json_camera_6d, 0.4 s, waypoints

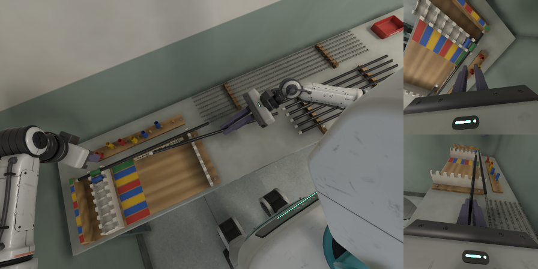R 88 -19 784, -77 51 39, -37 -85 38, 11. L -345 69 659, 0 21 98, -94 -34 7, 20. Base. Camera 775, -8 -38 -92
{"right": {"position": [0.088, -0.019, 0.784], "rotation": [-0.524, -0.149, -0.839, -0.366, -0.849, 0.380], "gripper": 0.011}, "left": {"position": [-0.345, 0.069, 0.659], "rotation": [-0.345, 0.918, -0.193, -0.939, -0.338, 0.071], "gripper": 0.020}, "base": [0.000, 0.000, 0.000]}

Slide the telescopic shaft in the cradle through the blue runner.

{"right": {"position": [0.082, -0.025, 0.767], "rotation": [-0.547, -0.138, -0.826, -0.366, -0.848, 0.384], "gripper": 0.000}, "left": {"position": [-0.345, 0.069, 0.659], "rotation": [-0.345, 0.919, -0.193, -0.939, -0.338, 0.071], "gripper": 0.020}, "base": [0.000, 0.000, 0.000]}
